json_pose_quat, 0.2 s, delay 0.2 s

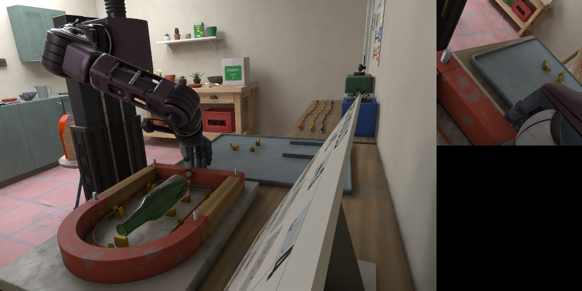R 489 -191 63, -3 -3 -100, -39 92 -1, 22, tips 15 24 107, 19 61 109, 2 57 109, -11 54 105, -24 70 92. Base. Camera 919 -683 321, -55 78 -29, 83 56 -6
{"arm": {"position": [0.489, -0.191, 0.063], "rotation": [0.018, 0.201, -0.979, 0.010], "gripper": 0.022, "thumb": [0.015, 0.024, 0.107], "index": [0.019, 0.061, 0.109], "middle": [0.002, 0.057, 0.109], "ring": [-0.011, 0.054, 0.105], "little": [-0.024, 0.070, 0.092]}, "base": [0.000, 0.000, 0.000]}

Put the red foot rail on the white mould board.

{"arm": {"rotation": [0.019, 0.201, -0.979, 0.009], "gripper": 0.026, "thumb": [0.014, 0.021, 0.106], "index": [0.018, 0.064, 0.108], "middle": [0.003, 0.060, 0.108], "ring": [-0.011, 0.057, 0.104], "little": [-0.024, 0.074, 0.092]}}
